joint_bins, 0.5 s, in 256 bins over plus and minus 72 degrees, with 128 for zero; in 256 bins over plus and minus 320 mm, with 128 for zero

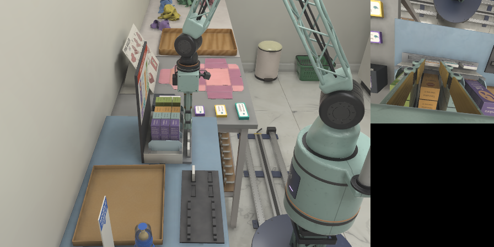R joints 19 27 130 0 23 -19, 557 -182 78, 0 0 -100, 0 100 0, 47. Torso joints 63. Camera 556 1067 914, 1 -83 -56, -100 -1 0

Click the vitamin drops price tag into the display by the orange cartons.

128 133 129 128 122 128 56 128
